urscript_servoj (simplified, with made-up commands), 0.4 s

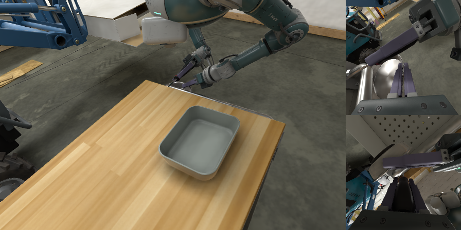R joints -44 20 -56 74 -151 -74 -172, 66 -42 901, 92 40 0, -28 64 71, 30. L joints -57 16 -30 113 -124 23 -116, 33 -38 844, 31 -76 -57, -93 -12 -35, 4. Torso joints 639. Camera 419 609 1395, -30 -66 -69, -84 53 -14
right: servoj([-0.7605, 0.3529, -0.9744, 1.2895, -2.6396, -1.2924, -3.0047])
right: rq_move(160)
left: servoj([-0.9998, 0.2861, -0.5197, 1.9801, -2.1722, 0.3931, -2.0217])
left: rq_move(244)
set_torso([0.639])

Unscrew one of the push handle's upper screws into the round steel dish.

right: servoj([-0.7662, 0.3561, -0.9766, 1.2850, -2.6374, -1.3025, -2.9948])
right: rq_move(255)
left: servoj([-0.9998, 0.2886, -0.5226, 1.9804, -2.1693, 0.3871, -2.0268])
left: rq_move(255)
